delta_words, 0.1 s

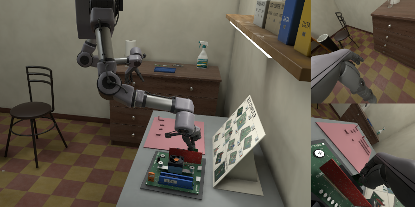R 188 641 1056, 32 95 5, 9 -9 99, 0, tips 15 42 124, 21 53 125, 5 52 125, -12 43 55, -28 40 51. L -107 574 1808, 38 92 7, 76 -27 -58, 96, tips 15 12 123, 26 -105 124, 5 -106 125, -16 -106 122, -40 -102 103. Base. Camera 713, 2 38 93, 100 -4 0

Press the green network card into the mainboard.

R left 3 down 10 away 1 tipaway 0t506535480i498477488m500482489r500499501l500499501 L left 1 away 1
